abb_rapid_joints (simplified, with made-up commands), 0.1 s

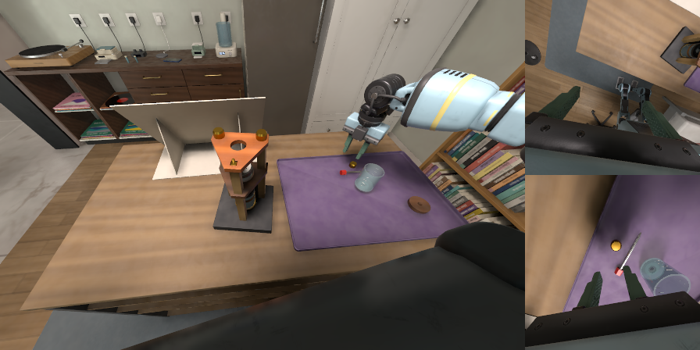R joints 124 59 -104 81 -86 81 -99, 557 -442 89, 0 0 -100, -87 -50 0, 38. L joints 156 64 -81 121 -51 116 -113, 330 300 383, 0 0 -100, 0 -100 0, 110. Torso joints 383. Base. Camera 197 -20 502, 62 -17 -76, -26 -97 0
T_ROB_R: MoveAbsJ [124.0,59.2,-104.5,81.1,-85.7,80.9,-98.8], v10, fine, tool0;
T_ROB_R: g_MoveTo 38.1;
T_ROB_L: MoveAbsJ [155.8,64.1,-81.1,120.8,-51.4,115.5,-112.9], v10, fine, tool0;
T_ROB_L: g_MoveTo 110.0;
Set_torso [383.5];
Set_base [0.0,0.0,0.0];

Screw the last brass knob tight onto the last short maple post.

T_ROB_R: MoveAbsJ [121.2,59.2,-104.4,76.9,-85.9,78.7,-111.8], v200, fine, tool0;
